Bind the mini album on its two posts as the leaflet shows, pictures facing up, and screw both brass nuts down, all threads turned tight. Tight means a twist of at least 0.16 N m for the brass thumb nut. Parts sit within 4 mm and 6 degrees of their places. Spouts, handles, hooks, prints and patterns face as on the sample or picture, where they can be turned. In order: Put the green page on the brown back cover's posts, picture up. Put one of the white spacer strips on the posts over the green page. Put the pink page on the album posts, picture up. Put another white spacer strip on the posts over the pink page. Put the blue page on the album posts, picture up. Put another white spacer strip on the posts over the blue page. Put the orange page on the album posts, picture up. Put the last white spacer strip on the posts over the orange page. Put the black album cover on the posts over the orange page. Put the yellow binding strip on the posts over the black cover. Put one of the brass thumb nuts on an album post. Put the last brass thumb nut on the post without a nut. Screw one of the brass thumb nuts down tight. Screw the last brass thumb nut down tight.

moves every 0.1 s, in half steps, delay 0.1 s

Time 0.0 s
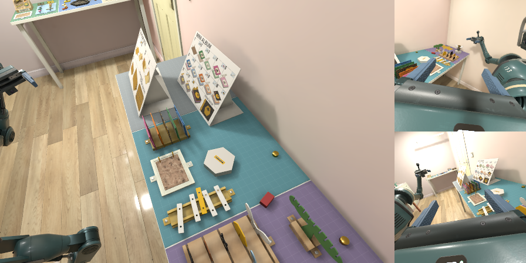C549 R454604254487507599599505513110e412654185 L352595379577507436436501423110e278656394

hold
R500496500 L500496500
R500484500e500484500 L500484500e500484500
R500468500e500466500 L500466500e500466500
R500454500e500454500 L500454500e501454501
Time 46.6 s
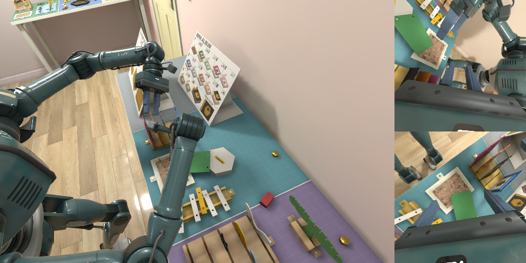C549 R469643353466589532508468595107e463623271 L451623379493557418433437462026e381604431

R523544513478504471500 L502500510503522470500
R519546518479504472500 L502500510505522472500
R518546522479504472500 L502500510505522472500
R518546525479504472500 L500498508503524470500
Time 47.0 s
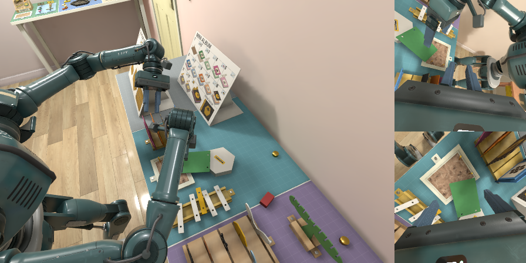C549 R474653355486598517505483598107e463620277 L451623381493561421415455473026e381604431

R515542525481504474500 L500500511503524470500
R512536522485504478500 L500500511503522470500
R509526517489502482500 L502500510503522470500
R506518511493502488500 L502500510505522472500
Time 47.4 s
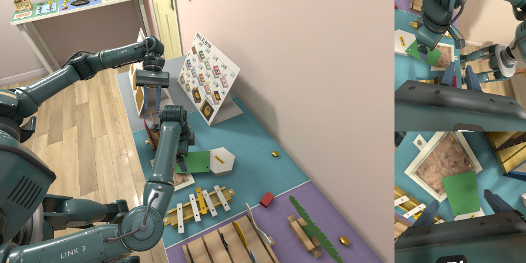C549 R477662361505600503506496600107e460618286 L451623383493564424404476488026e381604430

R503510506496502493500 L502500510505522472500
L500500508503522470500e490494505
L502498510505522469500
L502498510505522469500
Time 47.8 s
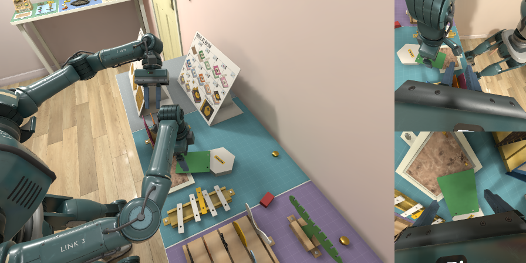C549 R478665362511599499507500600107e459618290 L451623385495568426400498504026e381604431

L502498510503522470500
L502500510505522472500
L502498510505522472500
L502500510503522470500
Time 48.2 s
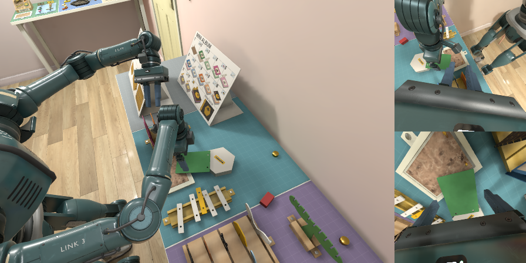C549 R478665362511599499507500600107e459618289 L452623387499571429404520521026e380604431

L502500510503522470500
L502498510503520473500
L503498508503518476500
L502500507504514479500
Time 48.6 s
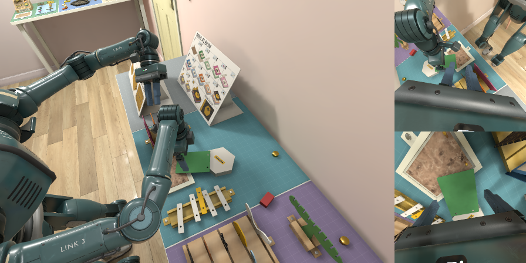C549 R478665362511599499507500600107e459618289 L452622389503572431415538536026e379605432

L500500506502512483500
L502500504502512486500
L502500504501508490500
hold
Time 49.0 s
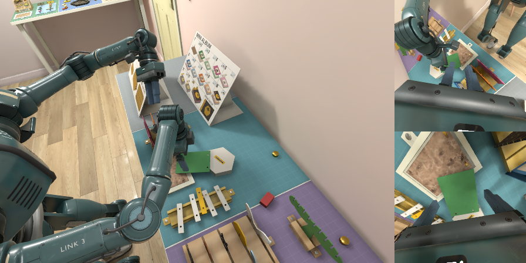C549 R478665362511599499507500600107e459618289 L453622391506573432425549545026e378606432

hold
hold
R504514498
R508528497
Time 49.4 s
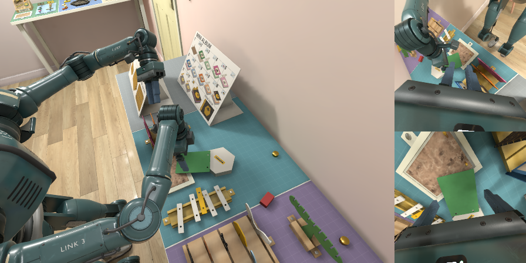C549 R478665362511599499507500600107e459618289 L453622391506573432427550546026e378606432

R511534497499500499500
R508530497
R504526498
R503522500
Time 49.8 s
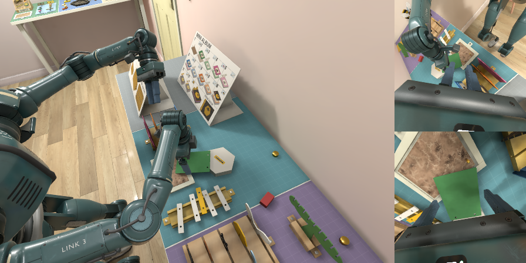C549 R480671361511599499507501600107e458620289 L453622391506573432427550546026e378606432

R500520500
R500520500
R500512500
hold
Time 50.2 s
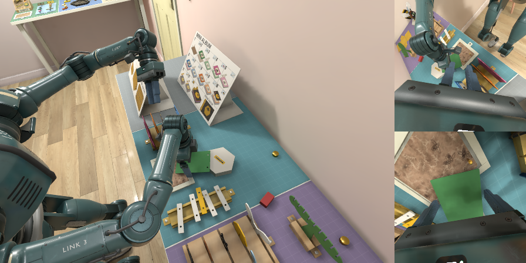C549 R480675361511599499507501600107e457622289 L453622391506573432427550546026e378606432

hold
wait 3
R500500500500500500486
hold
hold
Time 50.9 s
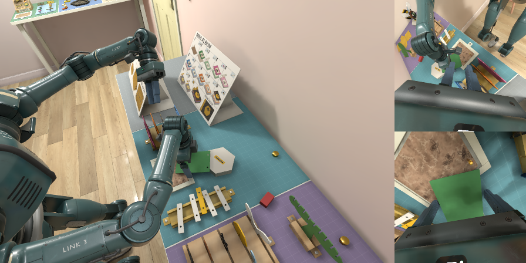C549 R480676361511599499507500600105e457622289 L453622391506573432427550546026e378606432

hold
R500500500500500500497
hold
hold
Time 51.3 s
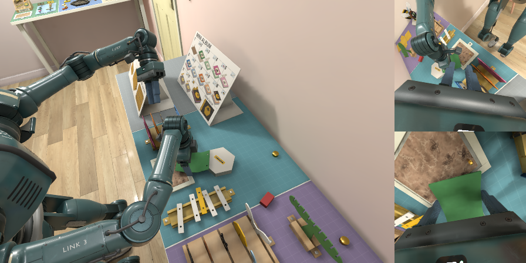C549 R480675361512599499507500600092e457622289 L453622391506573432427550546026e378606432

L501500499
hold
hold
R500500500
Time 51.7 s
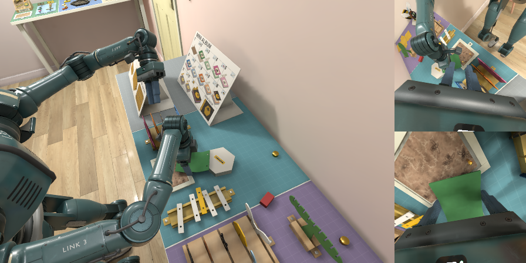C549 R480675362512599499507500600092e457622289 L453622391506573432427550546026e378606432

hold
hold
hold
hold
R500496500
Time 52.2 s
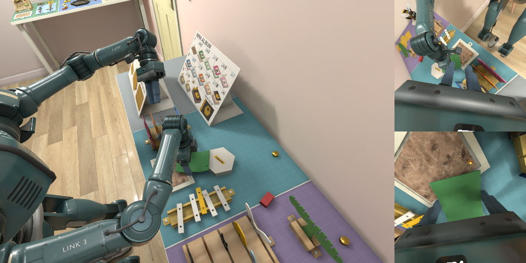C549 R480675362512599499507500600092e457622289 L453622391506573432427550546026e378606432

R500488500
R500482500
R500482500
hold
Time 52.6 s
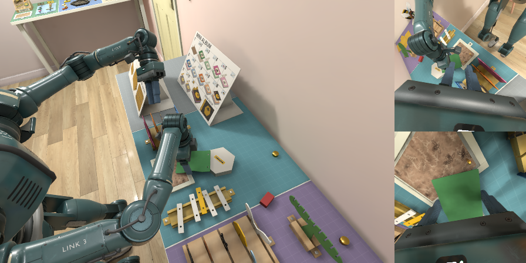C549 R480673362511599499507500600091e458621289 L453622391506573432427550546026e378606432

hold
hold
R500474500
R500448500
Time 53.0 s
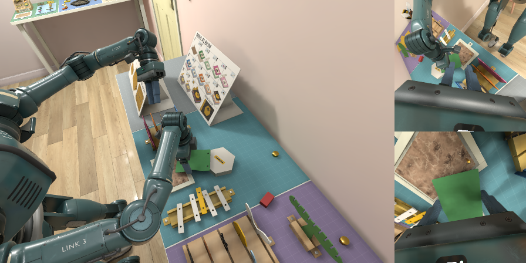C549 R480672362511599499507500600091e458620289 L453622391506573432427550546026e378606432

R499430499503498503500
R494428497507496507500
R489436495513490512500
R481448494518484519500
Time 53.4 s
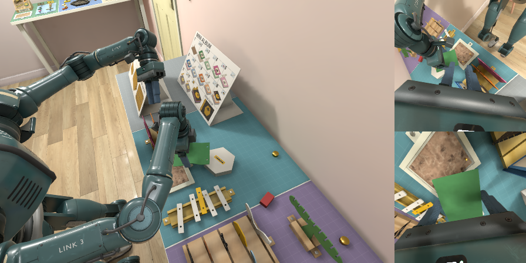C549 R480658361509600502505498600091e460614288 L453622391506573432427550546026e378606432

R478460491521482522500
R477470492522480523500
R477476492523480522500
R477476492523482522500
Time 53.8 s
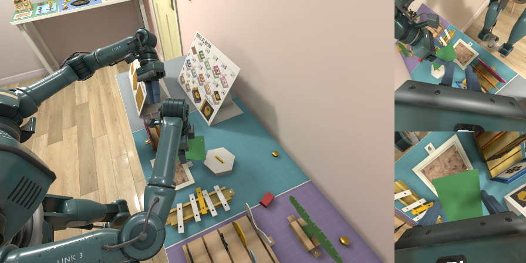C549 R475649360494598517494483598091e463615280 L453622391506573431427550546026e378606432

R477474489522482523500e501526473
R477476489522480523500
R477476489522480523500
R477474489522482523500
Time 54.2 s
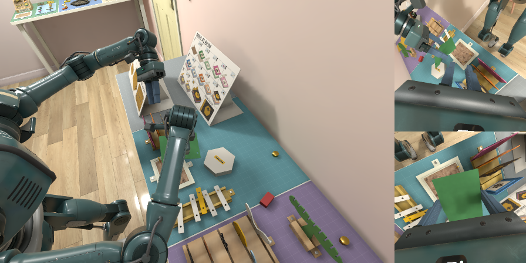C549 R471644358475592531485464592091e463620274 L453622391506573432427550546026e378606432

R477474489522482523500
R477472489523480522500 L501500499
R478472488523480522500 L511496485
R477472487522480523500 L523492470501502499500
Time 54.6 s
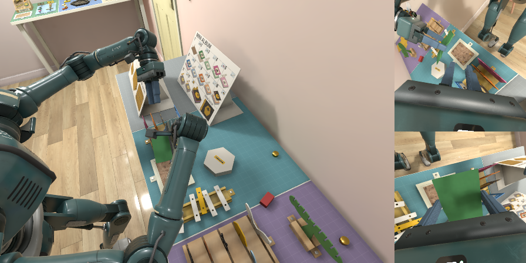C549 R466638355455579541480446582091e463624270 L453622391506573432427550546026e378606432

R477474487522482523500 L534488455500504497500
R478474488521482522500 L539486449500506497500
R481476488519482521500 L539486449503504497500
R483478489516484518500 L535488454503504497500
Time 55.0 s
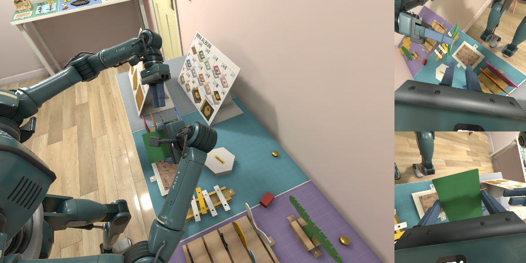C549 R461632352437563546479430569091e462628268 L459620382505573431429551548026e385605428

R486482492515488514500 L527490465
R491486495510492510500 L520492475500502497500
R494492497506496505500 L511496485
hold
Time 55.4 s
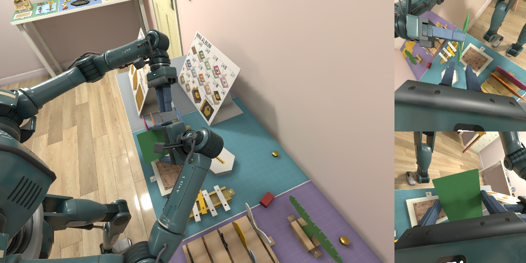C549 R458628350427551546481421559091e461630269 L465618374505573432431552551026e393603423

R500500500
hold
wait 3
L500500503
hold
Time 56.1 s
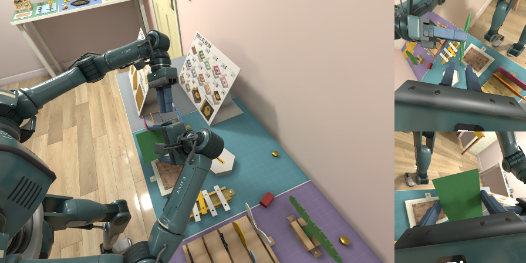C549 R458627350427550546482420558091e461630269 L466618373506573432431552551026e393603423

hold
hold
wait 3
L501516490
L501530479
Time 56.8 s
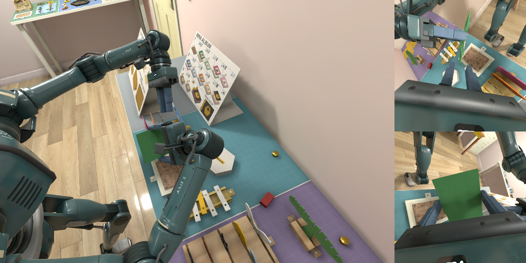C549 R458627350427550546482420558091e461630269 L466618374506573432431552551026e393603423

L502534474
L502528474
L502528474
L502528474
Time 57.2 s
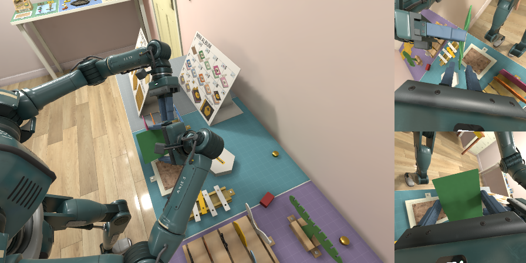C549 R458627350427550546482420558091e461630269 L466624369505573432431552551026e393606422

L503526476
L501522479
L501514487
hold
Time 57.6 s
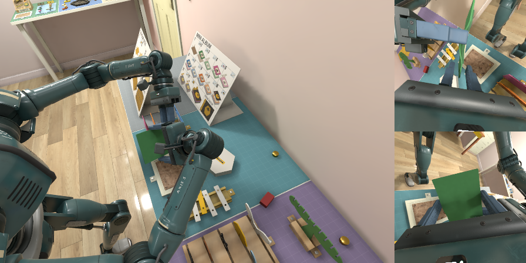C549 R458627350427550546482420558091e461630269 L467629364505573432431552551026e394609421

hold
L500500500500500500474
hold
hold
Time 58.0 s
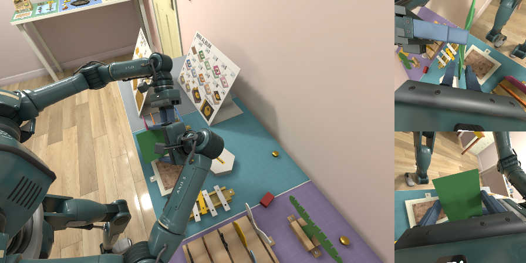C549 R458627350427550546482420558091e461630269 L467630363506573432431552551020e394610421

hold
hold
hold
hold
hold
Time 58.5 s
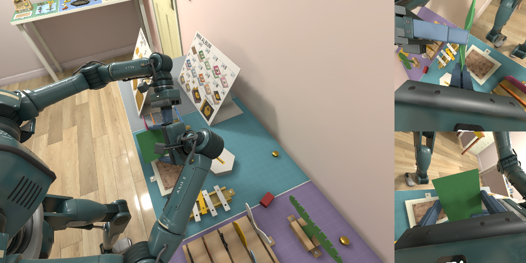C549 R458627350427550546482420558091e461630269 L467630363506573432431552551002e394610421

R500500500500500500517
hold
hold
hold
hold
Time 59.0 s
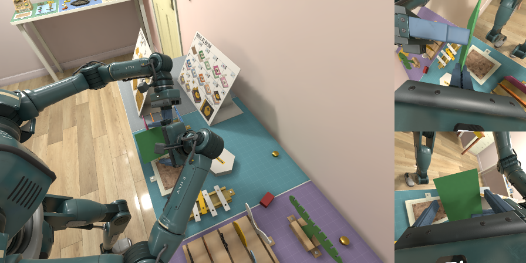C549 R458627350427550546482420558108e461630269 L467630363505573432431552551002e394610421

hold
R506496497
R518488489
R529480481e515470490
R535476478e516464485
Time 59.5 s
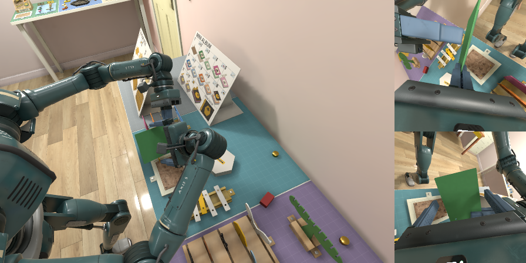C549 R461626349427550546482420558108e461629269 L467630363506573432431552551002e394610421

R532478481e512470493 L497500500499496504500
R525482485 L496500502498490511500
R519484485 L494500500496484519500
R514482483e509478487 L493500499495480523500
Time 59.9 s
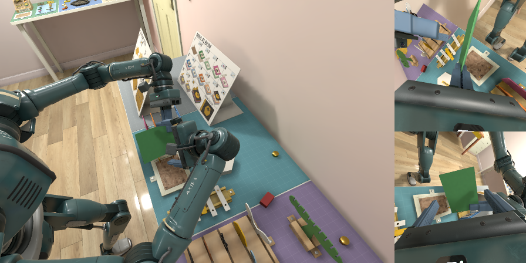C549 R467621345426550546482420558108e464623267 L466630363505573432426548547002e394610421

R509480481499500501500e509474478 L491500497494480524500
R508480480 L490502499495478526500
R506480481 L490502499494476527500
R507480484 L491500497494476527500
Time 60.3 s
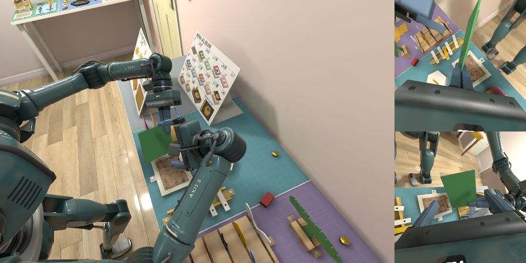C549 R469617341426550546482421558108e465619263 L464630363503571430412535532002e393610422

R507482484497502500500 L491500497494476527500
R505484486 L490500499494476527500
R502484486497502500500e504484481 L490502499495476528500
R504486487497504500500e505482480 L490502499495478528500
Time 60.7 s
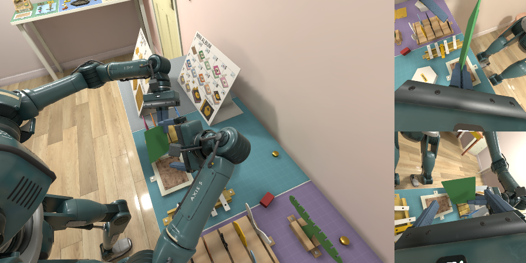C549 R470613338427550546483421559108e466617261 L462630363502568427402517513002e391610423

R502488489496504502500e504486484 L491500497494478527500e492494506
R501490490496504502500e502490489 L493500499494478527500
R500490494496504502500 L492500500495478528500
R498494496496506502500 L490500499495478528500
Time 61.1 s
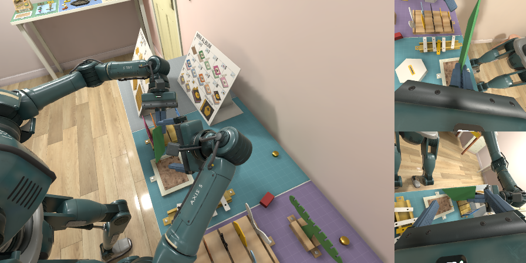C549 R470611335428551546485423562108e467614258 L460631362500566425400496497002e389609425

R496496499493508502500 L491502497495478528500
R494498500492508503500 L491502497495478528500
R494500503492508503500 L491500497495478528500
R493502504493508502500 L492500500495478528500
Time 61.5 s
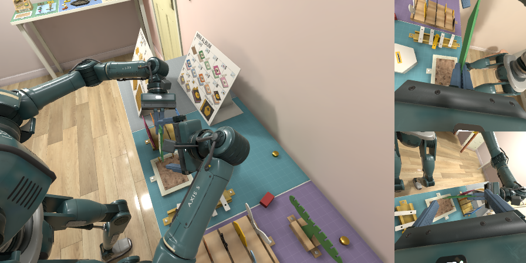C549 R469610335429552547490426567108e467613256 L458631362499563422405475481002e388609426

R492506506490510502500 L492500500494478530500
R490508510490510502500 L490500499494478530500
R489510512492510503500 L491502497494480530500
R488510513490510505500 L491502497495480528500
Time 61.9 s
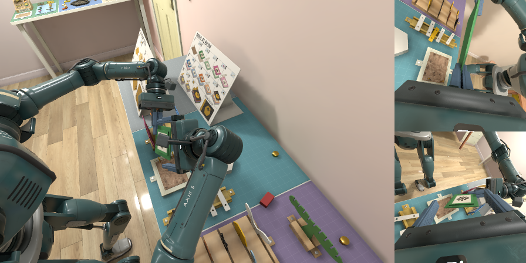C549 R468611337432555549496431572108e467613255 L456631362499560420417454467002e386609427

R488512513489512503500 L493500499497480530500
R485514516489512503500 L490500499495480531500
R484518518489512503500 L490500499494480530500
R484518520489512503500 L491500497494480530500
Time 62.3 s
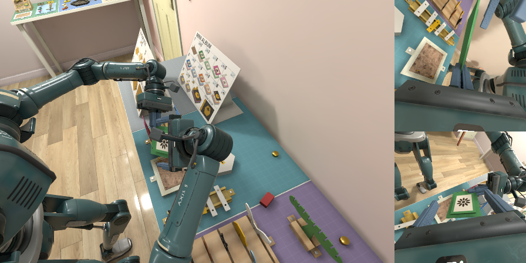C549 R465614340435557550504437577108e466614255 L455631361498557418436436458002e384609428

R485518522489512503500 L493500499495480531500
R485520522489510503500 L493500499495482531500
R485522522490510502500 L492502500497482530500
R484522523490510502500 L490502499497482530500
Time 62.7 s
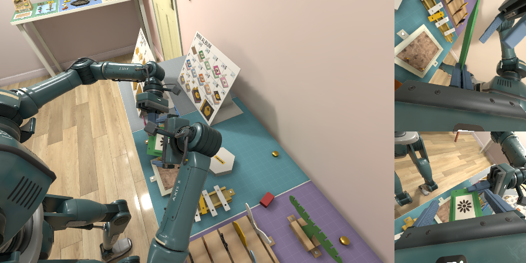C549 R461618345437560550512444582108e466615256 L453631361498553415459422453002e383609429

R484524523493508502500 L491500497495482528500
R487524523493506502500 L494500500495484526500e492492506
R488524522496506502500 L496500499496486521500
R488522522497504500500 L496498499498490517500
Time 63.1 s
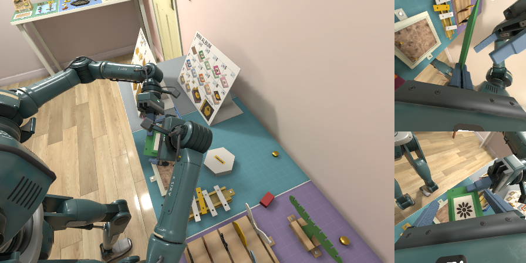C549 R458623350439562550517449584108e466617258 L451631361498550414481415451002e381608430

R491516516497502500500 L497500500499494510500
hold
R501502501
hold
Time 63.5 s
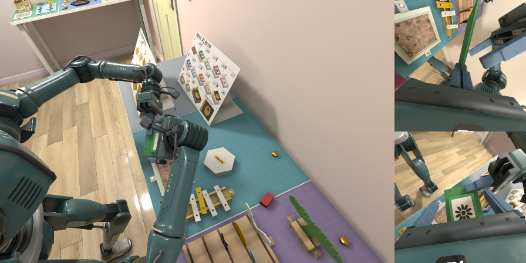C549 R457626353440563550519450585108e466618260 L451631361498549413489414451002e380608431

R500500500
hold
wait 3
R503514506503500500500
R506526511506500500500
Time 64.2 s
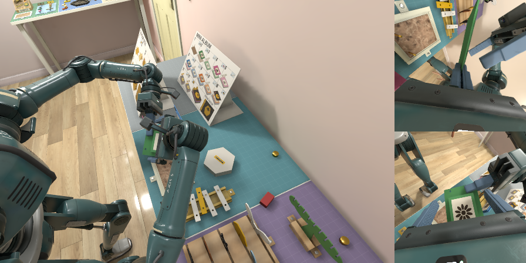C549 R457626353440562550519450585108e466618260 L451631361498549413488414451002e380608431

R506530514
R503524514
R502514510
hold
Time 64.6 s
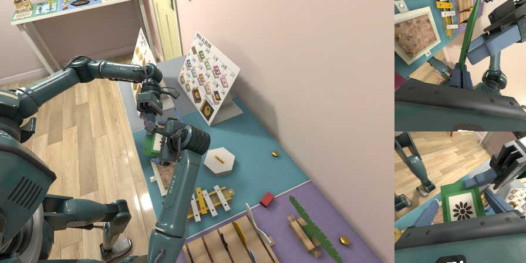C549 R458632355440561552519448583108e465621261 L451631361498549413488414451002e380608431

hold
R500500500500500500486
hold
hold
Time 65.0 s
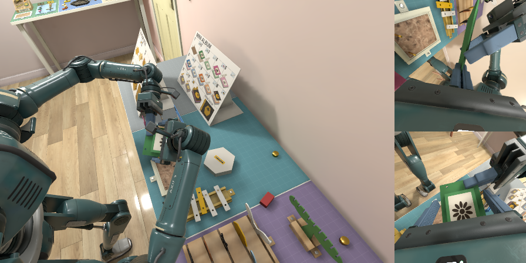C549 R458632356440561552519448583099e465621261 L451631361498549413488414451002e380608431

hold
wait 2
R500500500501500501497
R500500500501500501508
R500498500500500500500
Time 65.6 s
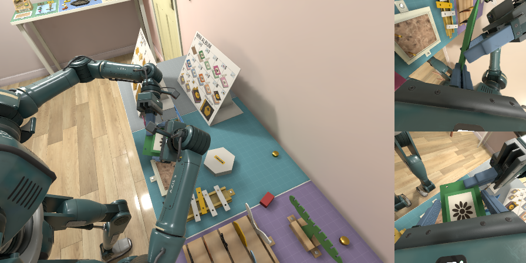C549 R458632356440561552519448583094e465621261 L451631361498549413488414451002e380608431

hold
hold
R499500499
hold
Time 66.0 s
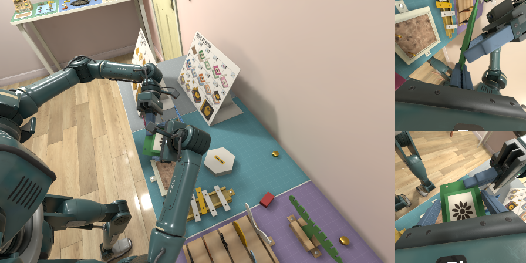C549 R458632356440561552519448583094e465621261 L451631361498549413488413451002e380608431

hold
R500500500
R501502501
R500504503
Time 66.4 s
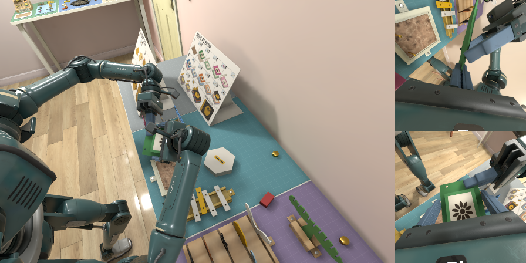C549 R458632355440561552519448583094e465621261 L451631361498549413488413451002e380608431

R500504503
hold
R500502500500500500490
hold
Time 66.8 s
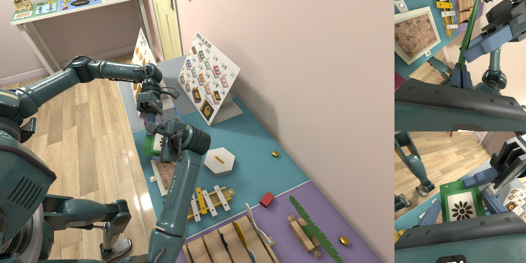C549 R458633356440561552519448583093e465622261 L451631361498549413489414451002e380608431

R500504497497498500506
hold
hold
hold
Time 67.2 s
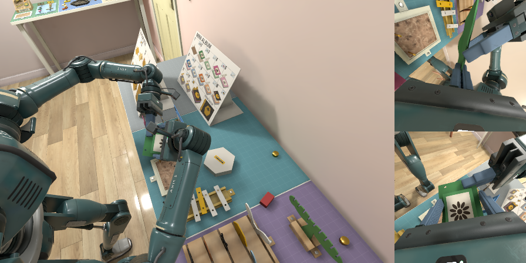C549 R458632356440561552519447583084e465622262 L451632361498550413489414451002e380608431

R500500500500500500500 L500500500500500500500
hold
hold
hold
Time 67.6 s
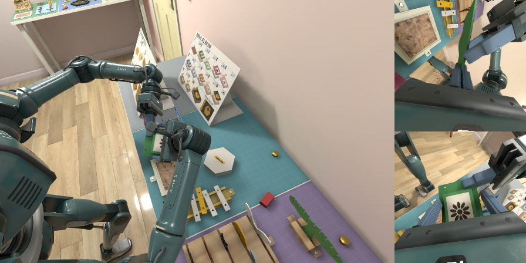C549 R458632356440561552519447583092e465622262 L451632361498550413489414451002e380608431

hold
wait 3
R500500500500500500516
hold
hold
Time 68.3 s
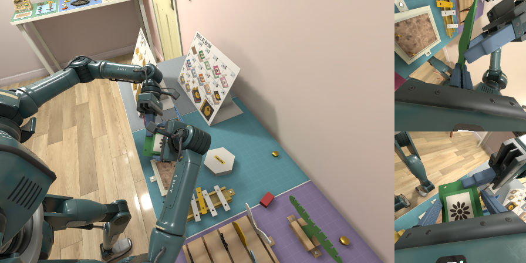C549 R458632356440561552519448583096e465622262 L451632361498550413489414451002e380608431

hold
R498490493
R495470482
R496458472496508507460
